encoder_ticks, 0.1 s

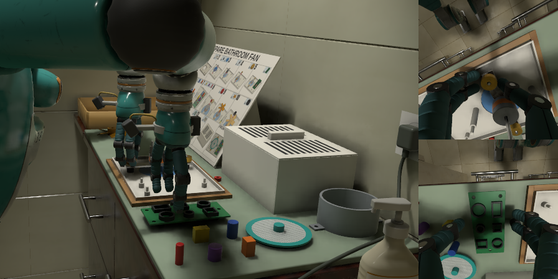R joints 89 82 -72 135 89 -80 -16, 355 -225 65, 0 0 -100, -1 100 0, 73, tips 0 -46 145, 12 45 147, -12 45 147. L joints 91 41 -67 124 -99 95 162, 341 33 52, 1 -1 -100, 49 87 0, 26, tips 0 22 146, 12 -21 147, -12 -21 146. Torso joints 436. Base. Camera 128 -963 362, 36 90 -25, 93 -35 6
3058,2976,1229,3589,3056,1136,1870,73,0,-46,145,12,45,147,-12,45,147,3078,2509,1281,3461,919,3133,3891,26,0,22,146,12,-21,147,-12,-21,146,436,0,0,2048

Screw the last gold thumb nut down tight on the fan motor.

3058,2976,1229,3589,3056,1136,1870,74,0,-46,145,12,45,147,-12,45,147,3078,2509,1281,3461,919,3133,3890,15,0,16,145,12,-15,146,-12,-16,146,436,0,0,2048
